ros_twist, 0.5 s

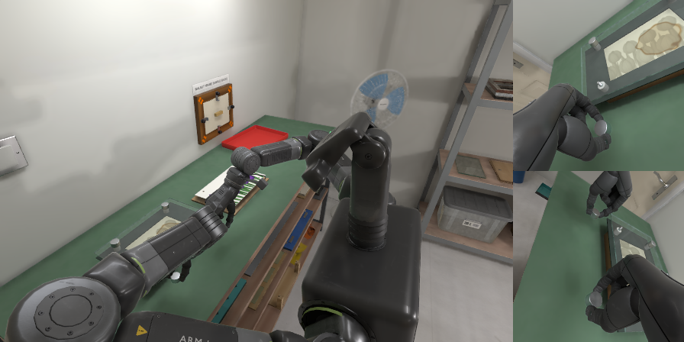R 446 -101 66, 0 0 -100, 38 93 0, 10, tips 15 29 124, 16 63 126, 6 45 64, -10 42 58, -22 41 52. L 445 109 69, 0 0 -100, -97 -25 0, 9, tips 16 -30 124, 16 -64 125, 7 -45 63, -10 -42 56, -22 -42 51. Base. Camera 45 434 652, 41 -77 -50, -88 -47 1

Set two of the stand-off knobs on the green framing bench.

right_twist: {linear: {x: -0.118, y: -0.009, z: -0.052}, angular: {x: 0.00, y: 0.00, z: -0.62}}
right_gripper: {position: 0.000}
right_thumb: {thumb_x: -0.001, thumb_y: 0.007, thumb_z: -0.002}
right_index: {index_x: -0.001, index_y: -0.006, index_z: -0.001}
right_middle: {middle_x: 0.000, middle_y: 0.000, middle_z: -0.002}
right_ring: {ring_x: 0.001, ring_y: 0.002, ring_z: -0.001}
right_little: {little_x: 0.000, little_y: 0.001, little_z: -0.002}
left_twist: {linear: {x: -0.118, y: 0.007, z: -0.058}, angular: {x: 0.00, y: 0.00, z: -1.52}}
left_gripper: {position: 0.000}
left_thumb: {thumb_x: 0.000, thumb_y: 0.000, thumb_z: 0.000}
left_index: {index_x: 0.000, index_y: 0.000, index_z: 0.000}
left_middle: {middle_x: 0.000, middle_y: 0.000, middle_z: 0.000}
left_ring: {ring_x: 0.000, ring_y: 0.000, ring_z: 0.000}
left_little: {little_x: 0.000, little_y: 0.000, little_z: 0.000}
cmd_vel: {linear: {x: 0.000, y: 0.000}, angular: {z: 0.000}}
